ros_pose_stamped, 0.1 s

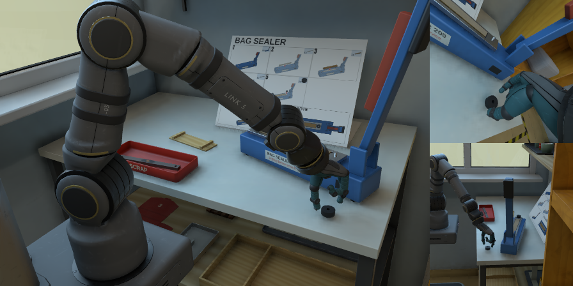R 357 -314 35, 0 0 -100, 77 -64 0, 25, tips 12 13 105, 13 65 105, 5 37 62. Base. Camera -280 -479 484, 75 50 -43, 53 -85 -7
pose: {position: {x: 0.3574, y: -0.3141, z: 0.0347}, orientation: {x: 0.906, y: 0.424, z: 0.000, w: 0.001}}
gripper: {position: 0.0252}
thumb: {thumb_x: 0.0124, thumb_y: 0.0132, thumb_z: 0.1049}
index: {index_x: 0.0128, index_y: 0.0654, index_z: 0.1054}
middle: {middle_x: 0.0047, middle_y: 0.0365, middle_z: 0.0619}
base: {forward: 0.0000, left: 0.0000, turn_left: 0.000}

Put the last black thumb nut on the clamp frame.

pose: {position: {x: 0.3570, y: -0.3142, z: 0.0171}, orientation: {x: 0.906, y: 0.424, z: 0.000, w: 0.001}}
gripper: {position: 0.0193}
thumb: {thumb_x: 0.0124, thumb_y: 0.0197, thumb_z: 0.1049}
index: {index_x: 0.0128, index_y: 0.0594, index_z: 0.1054}
middle: {middle_x: 0.0047, middle_y: 0.0366, middle_z: 0.0620}
base: {forward: -0.0001, left: 0.0001, turn_left: 0.000}
